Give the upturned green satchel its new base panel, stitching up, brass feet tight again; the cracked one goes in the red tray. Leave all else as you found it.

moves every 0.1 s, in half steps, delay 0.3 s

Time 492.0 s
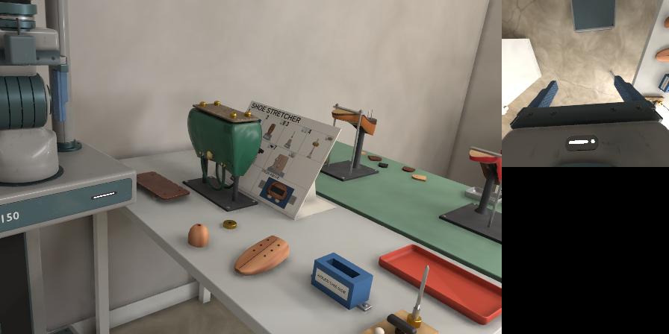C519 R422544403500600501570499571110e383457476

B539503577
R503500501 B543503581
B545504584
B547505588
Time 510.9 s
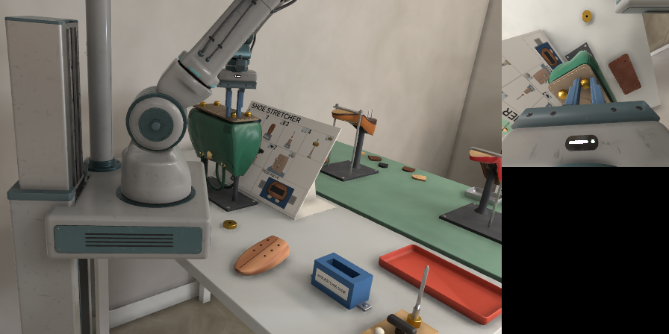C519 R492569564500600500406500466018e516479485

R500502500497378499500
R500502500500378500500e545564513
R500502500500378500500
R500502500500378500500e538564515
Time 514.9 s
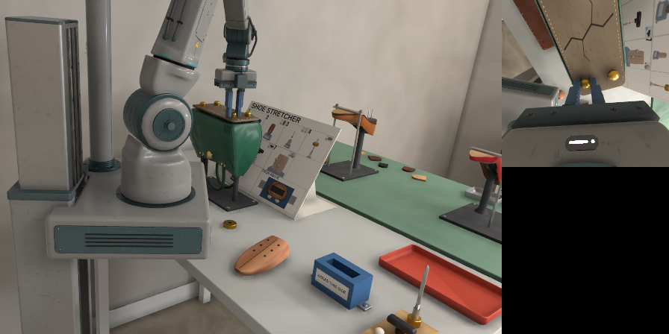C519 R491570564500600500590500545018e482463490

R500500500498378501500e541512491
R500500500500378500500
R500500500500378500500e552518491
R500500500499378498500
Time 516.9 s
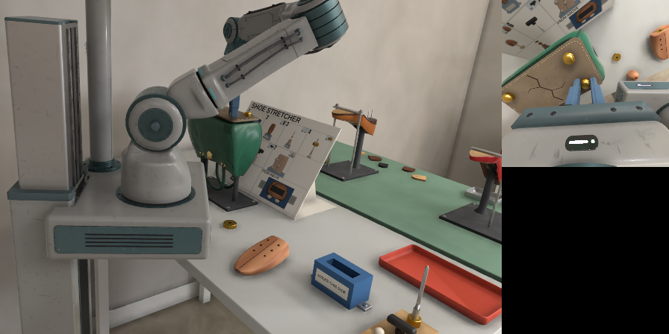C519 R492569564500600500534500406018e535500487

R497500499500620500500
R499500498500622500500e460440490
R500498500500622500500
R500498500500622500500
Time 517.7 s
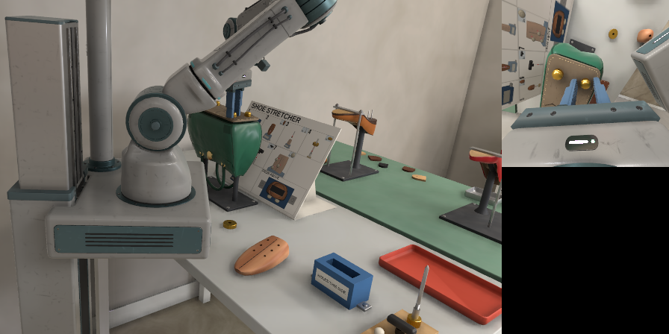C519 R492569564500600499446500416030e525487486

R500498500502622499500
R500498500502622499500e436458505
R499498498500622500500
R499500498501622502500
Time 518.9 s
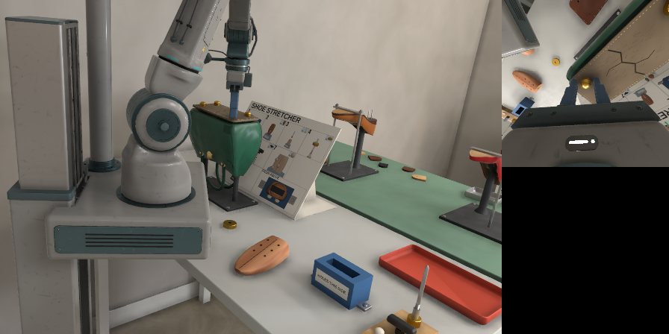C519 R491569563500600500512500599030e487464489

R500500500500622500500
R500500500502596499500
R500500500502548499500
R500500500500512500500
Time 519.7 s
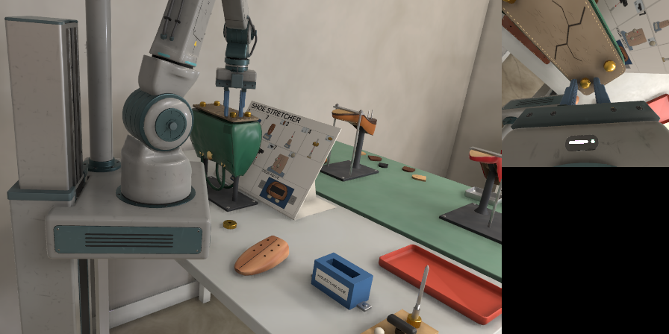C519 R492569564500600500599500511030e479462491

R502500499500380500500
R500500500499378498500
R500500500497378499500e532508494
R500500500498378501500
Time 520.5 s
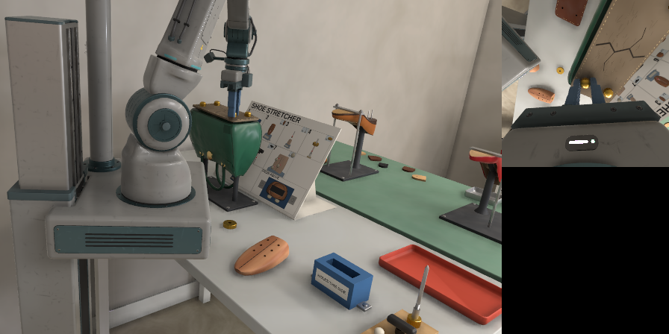C519 R491569564500600500521500598019e487464489

R500502500498380501500
R500502500498380501500e565530492
R500502500499378498500
R500502500500378500500e569542495
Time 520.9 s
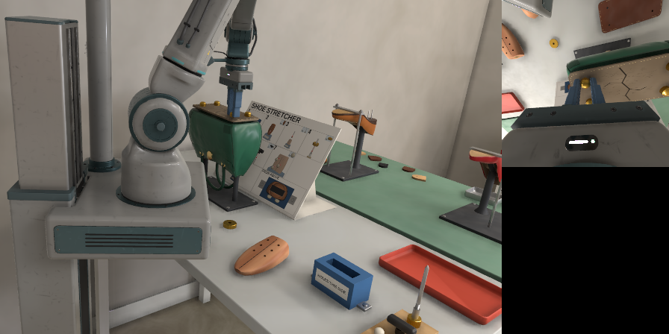C519 R491569564500600500438500578019e496467487

R500502500499378498500
R500502500499380498500e568552500
R500502500498380501500
R500502500498378501500
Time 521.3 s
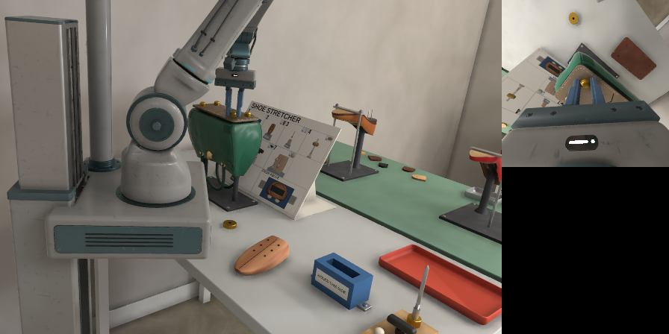C519 R491569564500600500400500501019e510474485

R500502500500378500500e559560508
R500502500500380500500
R500502500498380501500e549564511
R500504500498378501500
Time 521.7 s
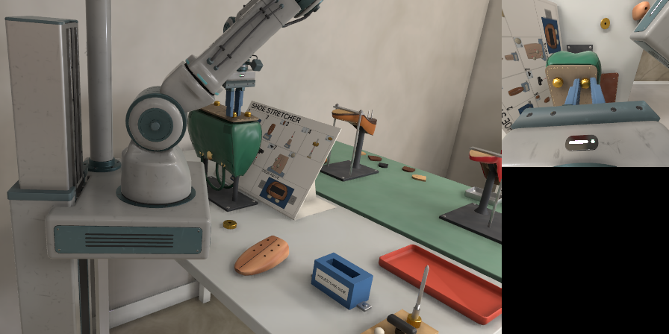C519 R492569564500600500436500423019e523485485

R500504500500378500500e540564515
R500502500500380500500
R498498501500380500500e530560516
R498496501497386499500
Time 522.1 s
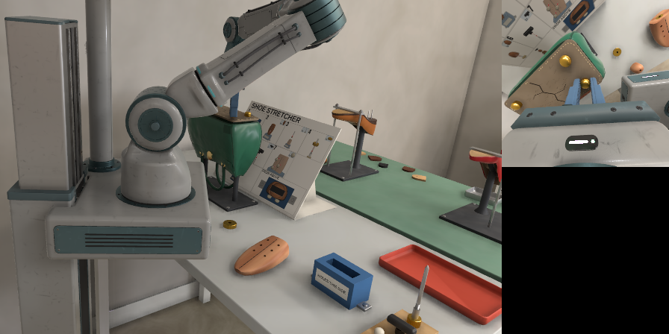C519 R492569564500600500520500402019e534498487

R499496498499428498500
R499498498500472500500
hold
R500500500
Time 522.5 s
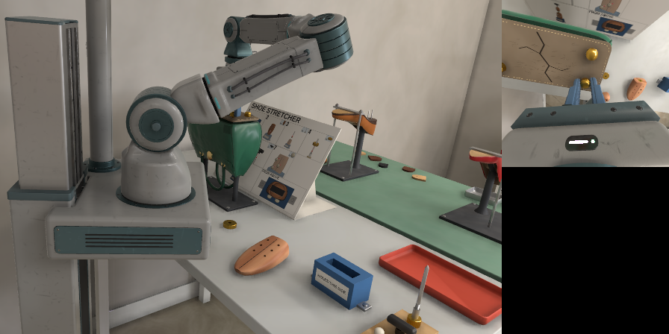C519 R492568564500600500587500451019e540510490

hold
hold
hold
R498500501
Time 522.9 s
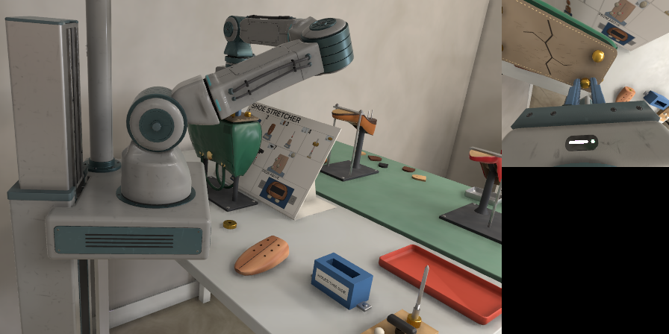C519 R492568563500600500593500463019e541511490

hold
hold
R501478497500506500500e499494496
R505460492500516500500e496482484
R526454468500538500500e496468450
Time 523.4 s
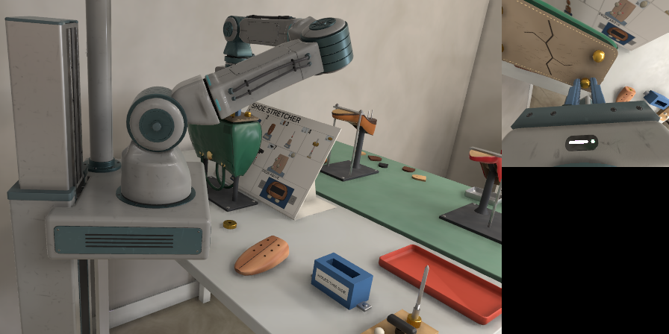C519 R491568564500600500593500463019e541511490

R551464444500560500500e499466415
R568500427500580500500e502476392
R571542423500592500500e499486391
R564572433500598500500e497492407
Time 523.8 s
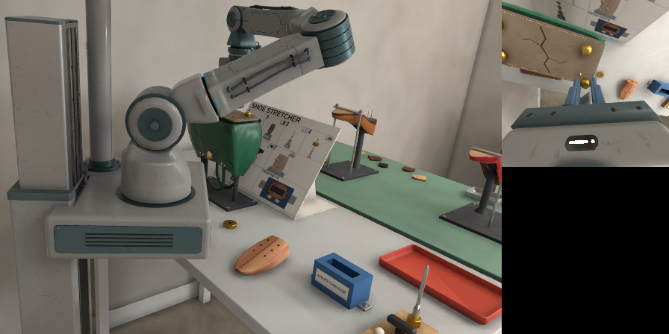C519 R495561559500600500584500445019e540507486

R553584441500600500500e494492427
R545592451500602500500e491492448
R540594455500602500500e491494460
R539594457500600500500e494496472
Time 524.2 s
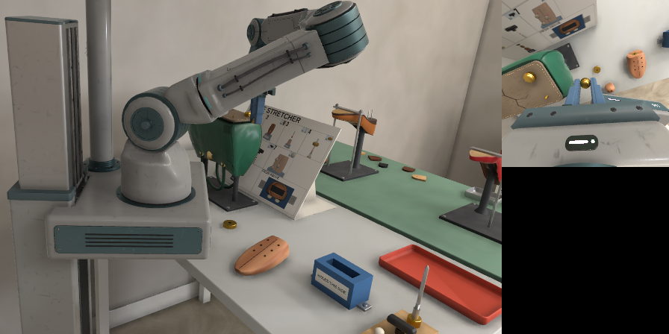C519 R508568546500600500539500408019e540504464

R537596458500600500500e495498481
R535598457499602498500e500504489
R533600457501602497500e506512493
R533606457502600499500e515524499
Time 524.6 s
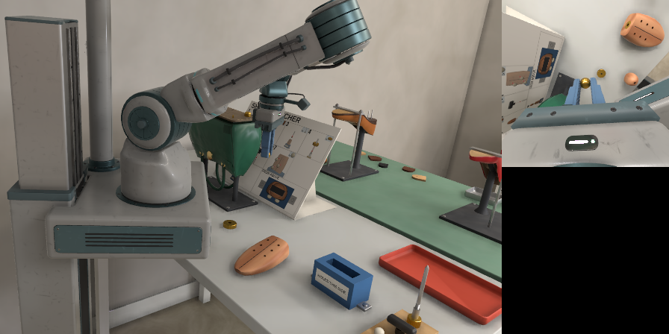C519 R518591535499600500458500409019e538503455

R531610458500598500500e522538502
R527610464500590500500e526550507
R519604471499578498500e529556508
R512582480499554498500e524554508
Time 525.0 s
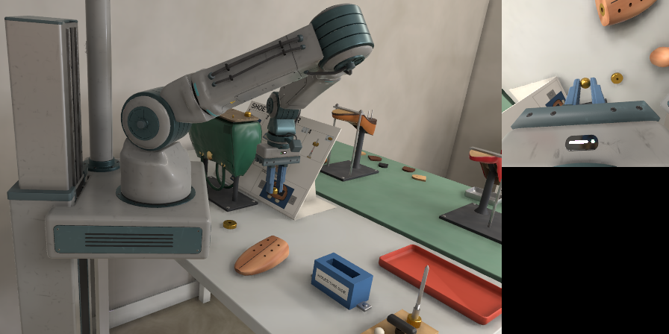C519 R525613526499600500408500462019e540506453

R505558492502530499500
R502538499502512499500
R500526500
R500514500
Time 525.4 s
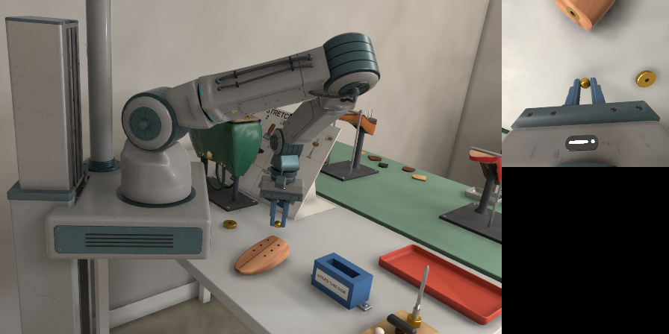C519 R528632521500600499400500508019e545517455

hold
hold
R500500500
hold
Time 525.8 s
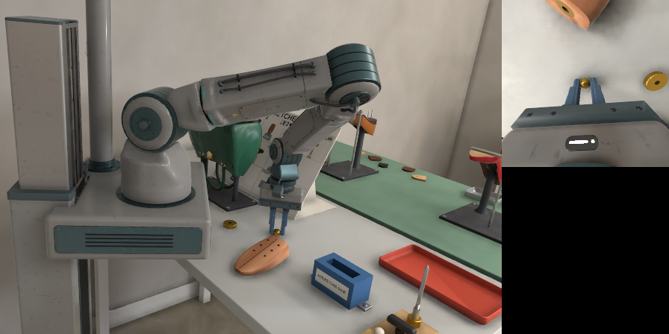C519 R529638521500600500401500513019e547522456

hold
hold
R500500500500500500515
R500500500500500500514
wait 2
R500492500
R500478500500502500500
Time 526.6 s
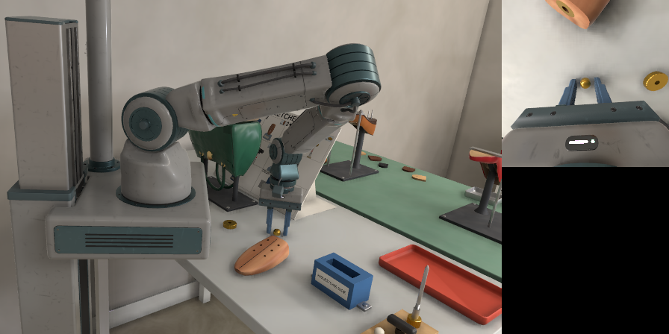C519 R529638521500600500401500513033e547522456

R500458500500512500500
R496436506500532500500
R491414516500554500500e472440494
R485398529500574500500e466430500
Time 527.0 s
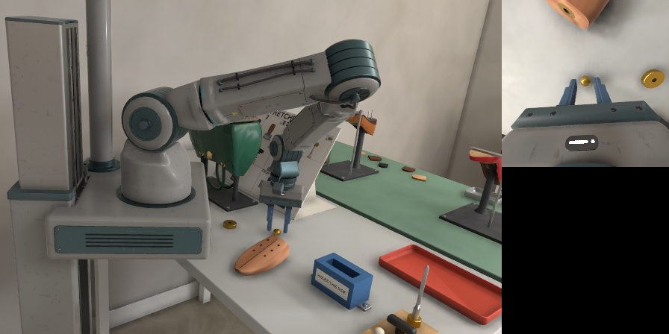C519 R529635521500600500401500514033e547520456

R481390539500590500500e457420512
R479390545500598500500e450416521
R476396548501600502500e447420524
R477400547501600502500e442422528
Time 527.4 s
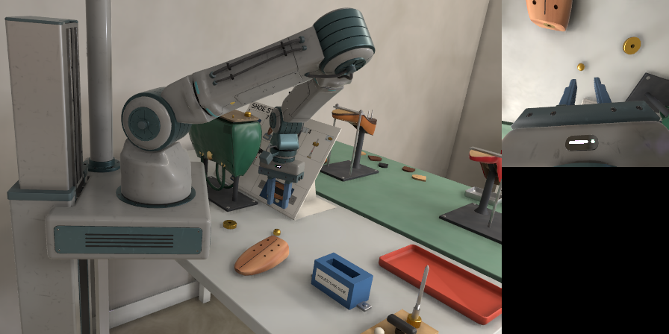C519 R527616525500600500417500555033e541507454

R476404548500600500500e439424530
R474406550502600499500e433428532
R474406550502600499500e429432532
R474408550501598502500e425438533
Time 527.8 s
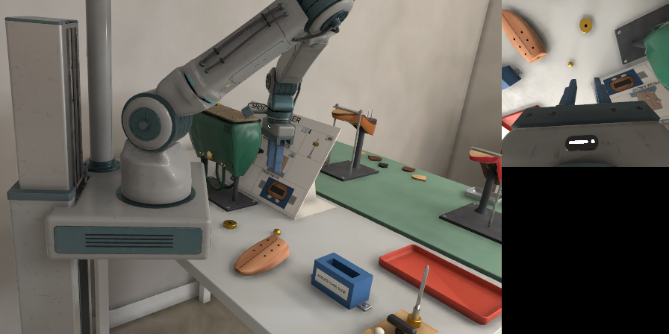C519 R522596533500600500466500594033e529490460

R471408554501598502500e422444536
R469410559502600499500e421450541
R464416569502598499500e429462551
R455432584500596500500e445478564
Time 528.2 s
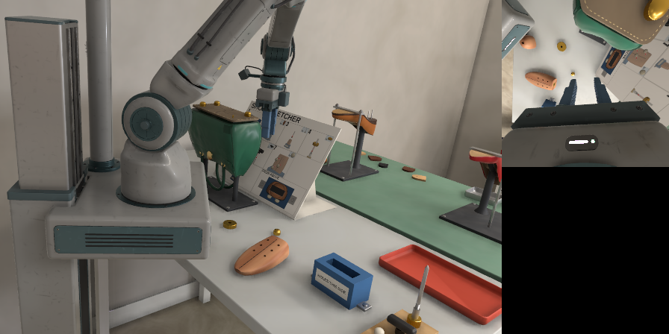C519 R516574546500600500546500589033e514475467

R454456588501588502500e461490573
R461494573502566499500e472498566
R471522554502548499500e470500563
R481534535502532499500e469500553
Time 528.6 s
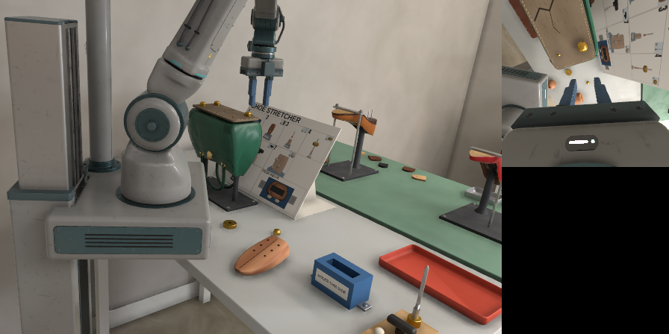C519 R507558561500600500593500537033e499467478

R491536521502516499500e479500534
R498530505e492502518
Re498502507
hold
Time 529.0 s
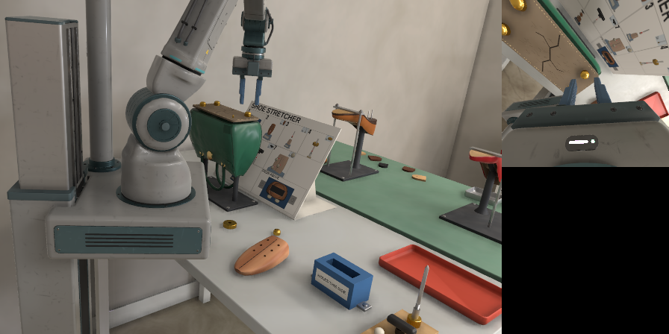C519 R502562572500600500600500505033e493467491

R499500498
hold
R500506500
R500516500
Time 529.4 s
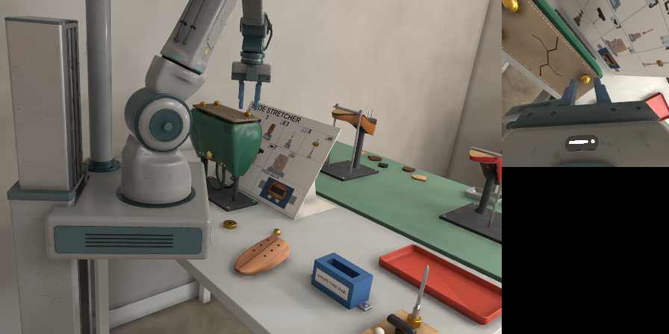C519 R502565572500600500600500505033e492467493

R500522500e501504513
R500522500e498502511
R500516500e497502510
hold
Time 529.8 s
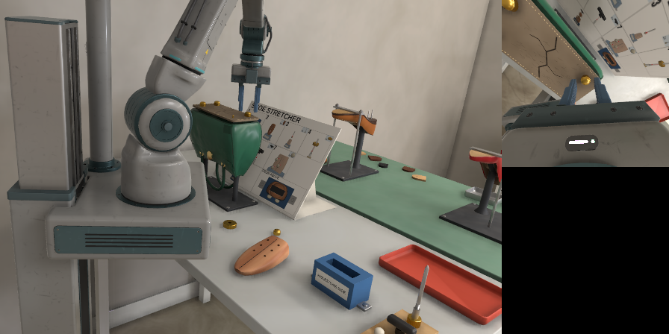C519 R502567572500600500600500505033e493467494

hold
hold
R500500500498450501467e498500501
R500500500498400501500
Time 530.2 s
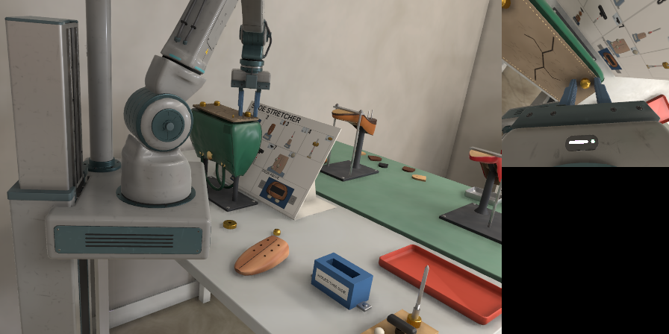C519 R502570572500600500600500505033e492468496

R500500500500380500500
R500500500500378500500e537512490
R498500501500378500500
R497500499498378501500e545518489
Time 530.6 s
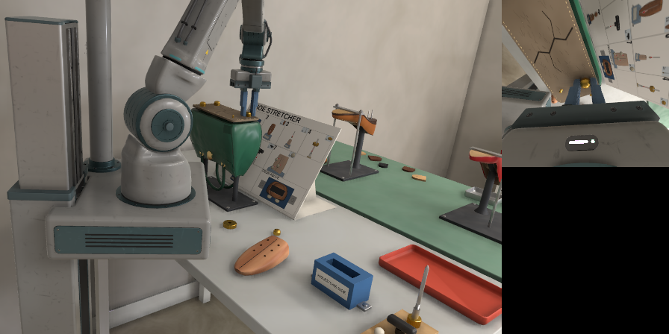C519 R502570572500600500587500549019e493468496

R497500499498378501500
R497502499498376501500e551528489
R497502499498378501500
R497502499498378501500e557536491
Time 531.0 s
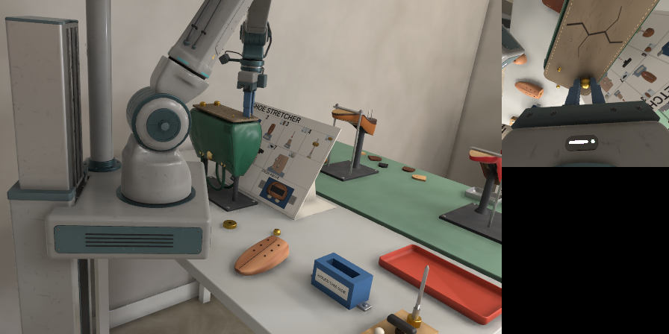C519 R502570572500600500517500599019e501471493

R497502499498378501500
R497502499498378501500e558542495
R497502499498378501500
R499502498498378501500e555550498
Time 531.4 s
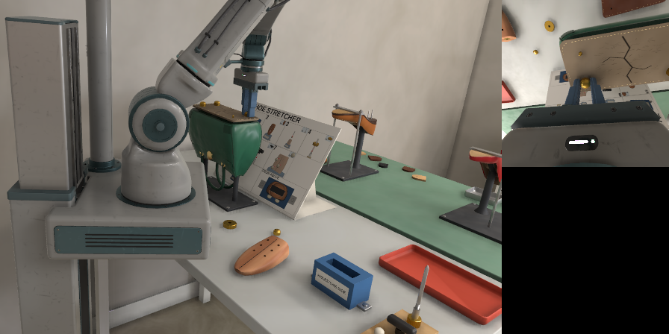C519 R502570572500600501433500574019e511477491

R499502498497378499500
R499502498497378499500e550554502
R499502498497378499500
R499502498498378501500e543556505
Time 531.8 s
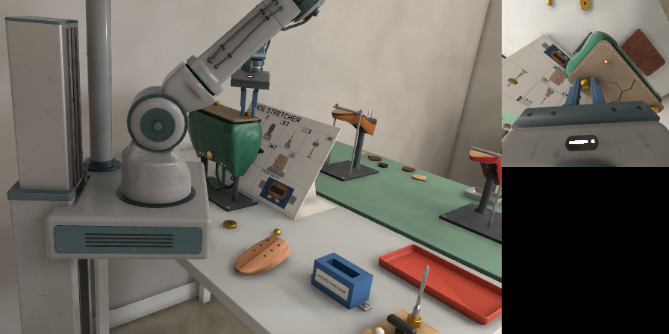C519 R502570572500600500400500494019e523486490

R499502498498378501500
R499502498498378501500e535556508
R499502498498376501500
R497502499498376501500e530556510
